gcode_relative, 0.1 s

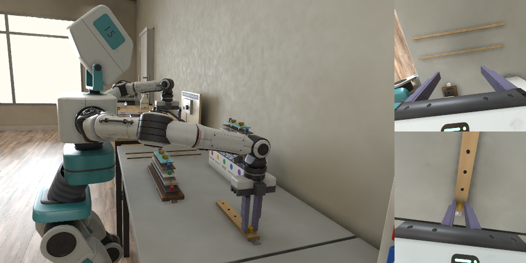R 474 -561 29, 0 0 -100, 100 -9 0, 24. L 469 269 179, 0 0 -100, 100 -9 0, 128. Base. Camera -3 -1174 477, 41 89 -20, 91 -41 4

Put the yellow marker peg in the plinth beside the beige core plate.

T1 G91 G1 X0.0 Y0.0 Z0.0 A0.0 B0.0 C0.0 S0.0
